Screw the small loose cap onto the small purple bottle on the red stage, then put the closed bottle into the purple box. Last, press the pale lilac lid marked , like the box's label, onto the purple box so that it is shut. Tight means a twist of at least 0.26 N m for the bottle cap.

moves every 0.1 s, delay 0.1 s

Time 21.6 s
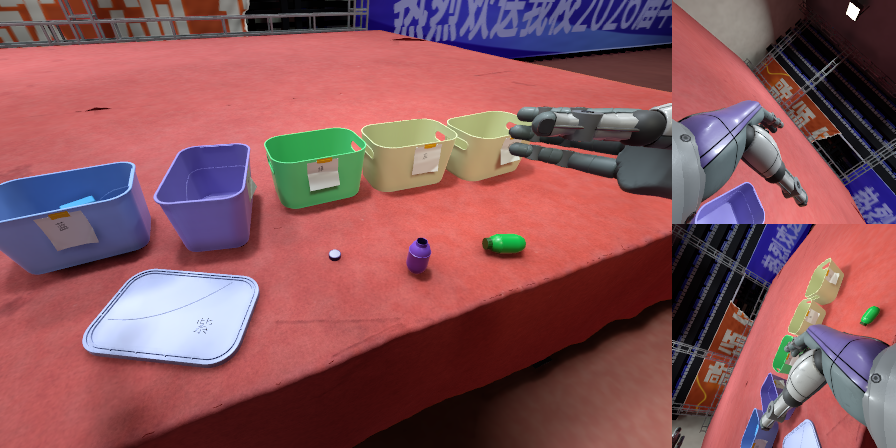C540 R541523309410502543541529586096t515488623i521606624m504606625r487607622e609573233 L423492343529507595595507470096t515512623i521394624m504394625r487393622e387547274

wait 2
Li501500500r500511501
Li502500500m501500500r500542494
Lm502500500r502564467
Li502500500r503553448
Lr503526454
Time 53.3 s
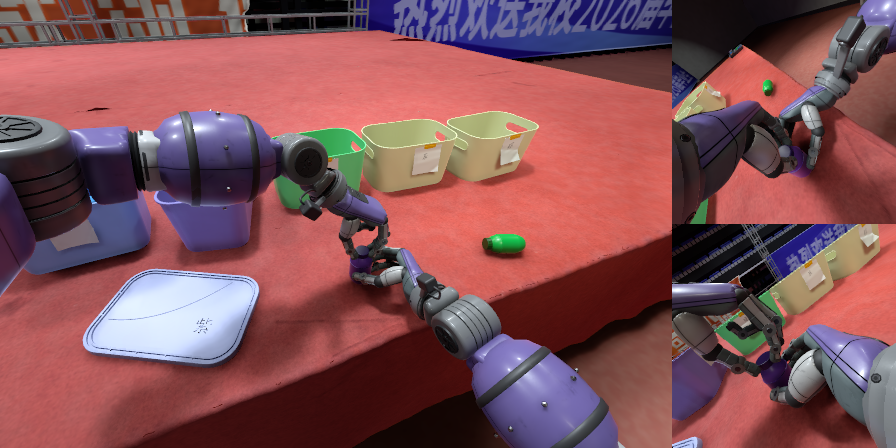C539 R513610350416539537540500592037t515520624i522572626m505572626r488566621e578596243 L512599349500600500402500478018t519469623i523438625m505435625r490459563e428535306

Lt497472489i498514495m500515494r500500497
Lt497469486i497516494m501517492r500500497
Lt497468485m501518492
L500500501500501500500r500499497
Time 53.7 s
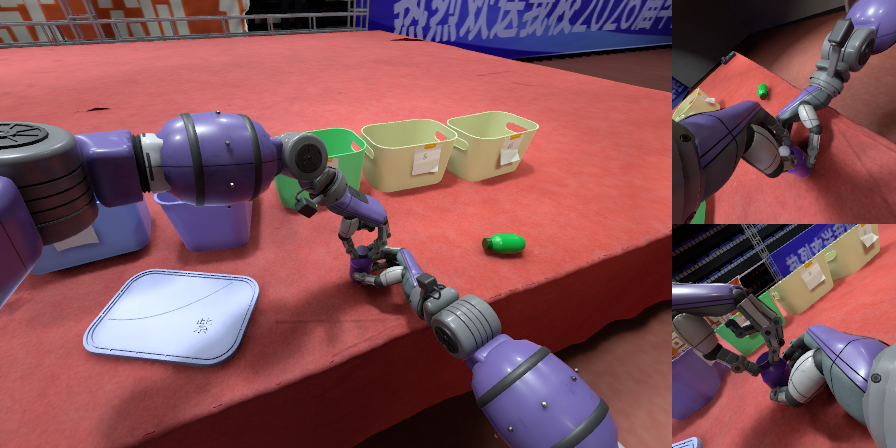C539 R513610350416539537540500592037t515520624i522572626m505572626r488566621e578597243 L512599349500600500401500483017t520469623i524439625m505435625r490459559e428537307

L500500502500506500500t496468485
L500500502500512500500
L500501502500516500500r500499499
L500500502500517500500
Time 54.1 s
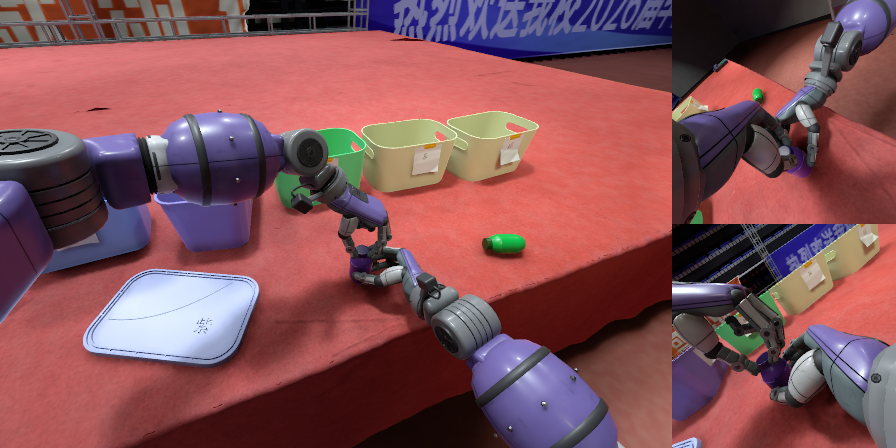C539 R513610350416539537540500592037t515520624i522572626m505572626r488566621e578597243 L512599350500600500400500495016t521468623i523439624m507435625r490458557e430539307

L500500501500516500500t493468485r499499499
L500500500500513500500
L500500500500508500500t490469485m499516492
hold
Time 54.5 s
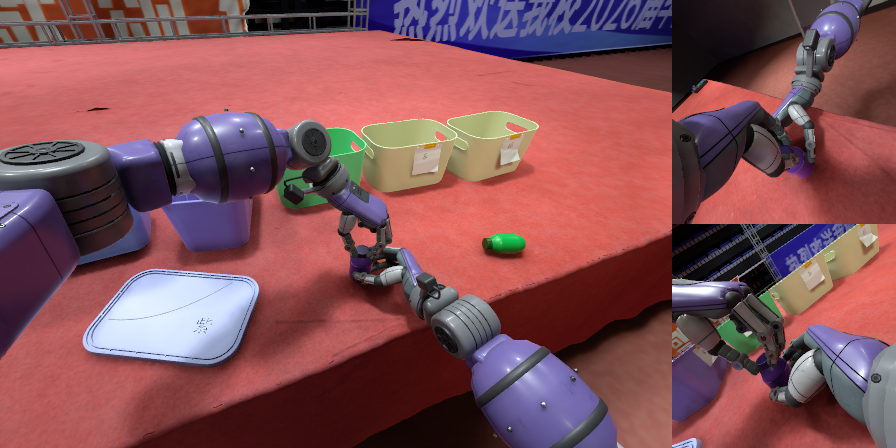C540 R513610350416539537540500591037t516520624i522572626m504572626r488566621e578597243 L512599350500600500401501515015t524468623i523439624m507437625r489457556e434542308

Lt488469485
hold
Lt487469485
hold
Lt485469485i499515494
L500499501
hold
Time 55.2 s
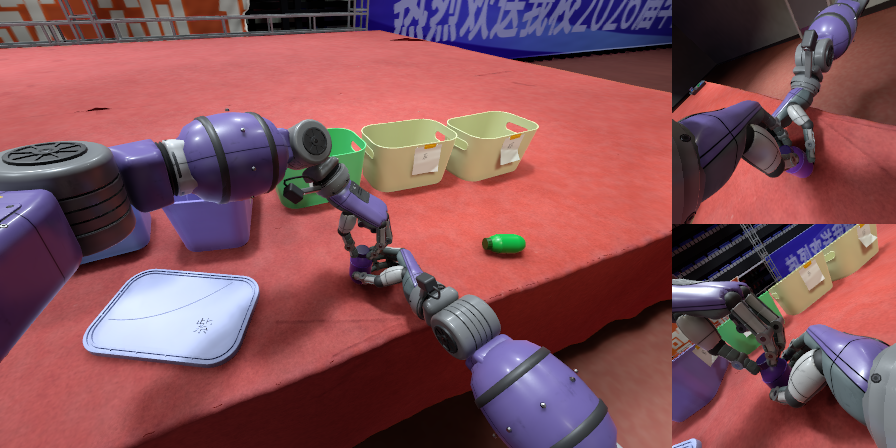C540 R513610350416539538541500591037t516520624i522572626m504572626r488566621e578597243 L512599350500600500401500516015t523467623i523439624m507436625r489457556e435542308

Li498513495m499517492
hold
Rt499539485i498477493
L500499500500497500500e497495500
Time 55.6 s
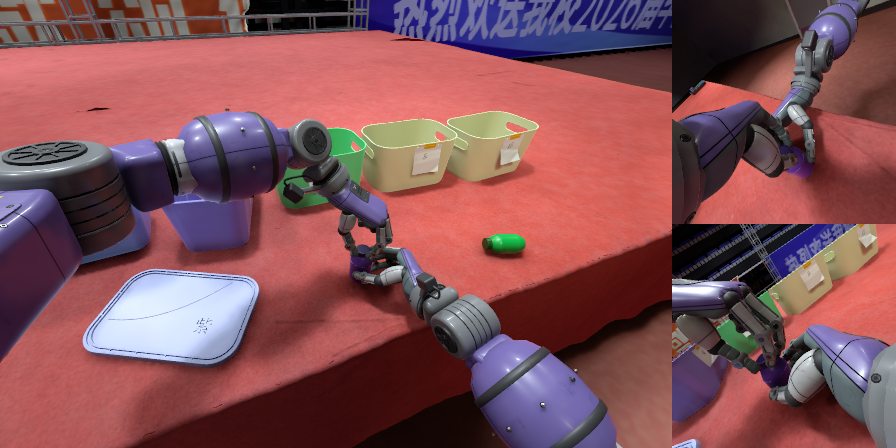C540 R513610350416539538541500591037t516520624i522572626m504572626r488566621e578597243 L512599350500600500401500515014t522467623i524440624m506436625r489457556e435542308

L500500500500488500500t487470485i497511496m500518491e491492499
L499500500500481500500
L499499501500477500500
L500499501500478500500
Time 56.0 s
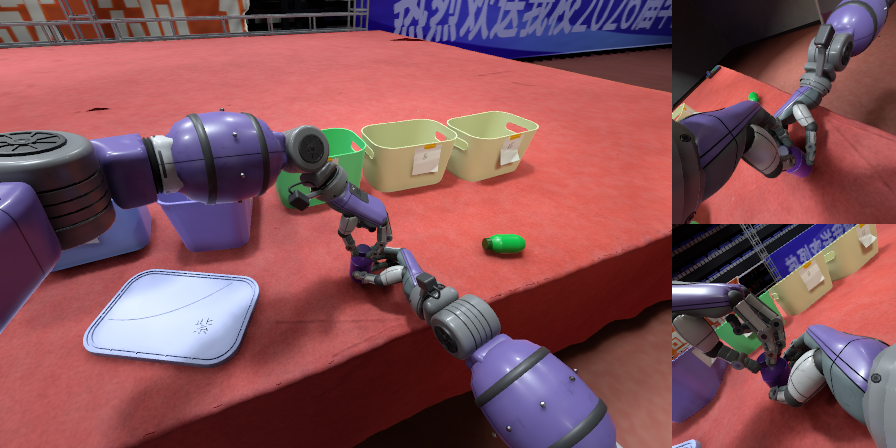C540 R513610350416539538541500591037t517520624i520572626m504572625r488565621e578597243 L512599350500600500400500495015t517467623i524441624m507433626r489457556e431539307

L500499501500482500500t492472487m498522490
Rt496539485m501488497 L500499501500489500500
L500499501501495500500
Lt497472487i499508497m497523489
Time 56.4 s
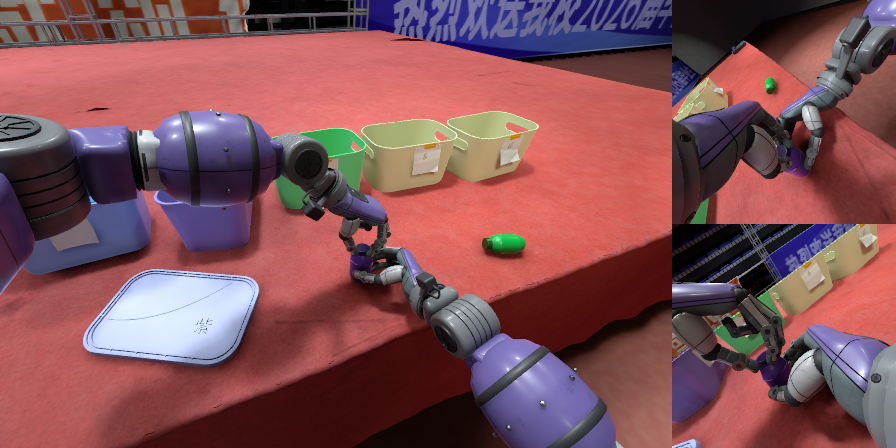C540 R513610350416539538541500591036t518521624i520573626m504572626r488565621e578597243 L512599349500600499404500472015t511467623i523442624m508432626r489457556e428535306

hold
hold
Lt498485495i499504499m499513495
L500500500t500501500i499500500m501500500
